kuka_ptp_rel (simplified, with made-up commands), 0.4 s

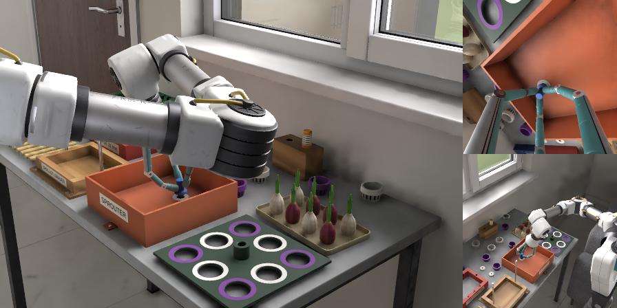R joints 80 32 -78 113 -123 91 137, 539 -13 47, 37 4 -93, -47 87 -15, 12, tips 0 -10 199, 11 7 199, -12 7 199. Torso joints 253. Base. Camera -128 -1004 605, 59 72 -38, 78 -63 0

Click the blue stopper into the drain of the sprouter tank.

PTP_REL {A1 -0.51, A2 0.10, A3 -0.22, A4 -0.14, A5 -0.50, A6 -0.56, A7 -0.06}
GRIP(0.0)
